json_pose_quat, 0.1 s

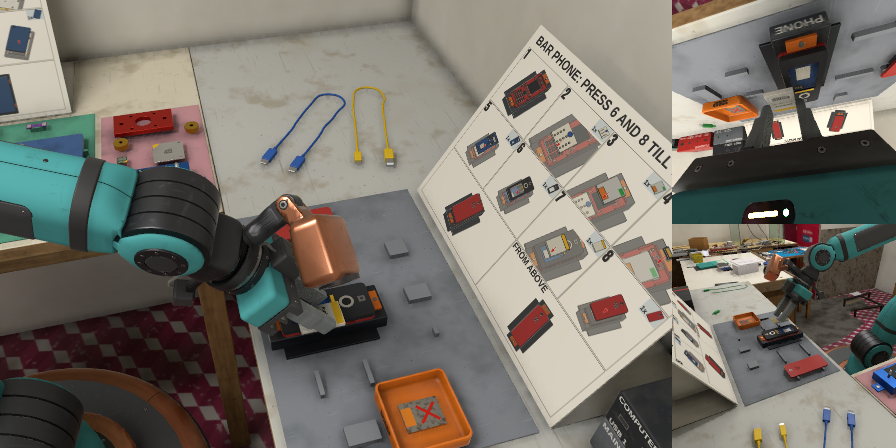R 416 -207 71, 58 -24 -78, 37 93 -1, 33. Camera 155 -583 649, 44 57 -69, 80 -60 1
{"arm": {"position": [0.416, -0.207, 0.071], "rotation": [0.328, 0.175, 0.926, -0.066], "gripper": 0.033}}

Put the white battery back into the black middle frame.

{"arm": {"position": [0.424, -0.179, 0.064], "rotation": [0.329, 0.173, 0.926, -0.061], "gripper": 0.025}}
